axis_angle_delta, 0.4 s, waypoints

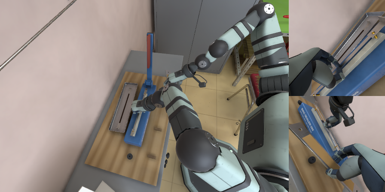R 477 -136 135, 18 4 -98, 86 48 18, 25, tips 13 20 104, 20 58 105, 6 57 105, -8 36 47. L 588 33 96, 7 2 -100, -98 -19 -8, 0, tips 14 -31 91, 16 -45 92, 6 -37 56, -8 -35 50. Base. Camera 374 297 734, 30 -46 -83, -90 -42 -9

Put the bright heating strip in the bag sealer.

right position: 0.0 0.0 0.0; gripper: 1.0; thumb: 0.2 1.9 -0.5; index: -0.1 -0.9 -0.2; middle: -0.1 -0.9 -0.3; ring: 0.0 -0.1 0.1
left position: 0.0 0.0 -0.3; thumb: 0.1 -0.3 -0.1; index: 0.1 0.3 -0.1; middle: 0.0 0.0 0.0; ring: 0.0 0.0 0.0
base: 0.0 0.0 0.0
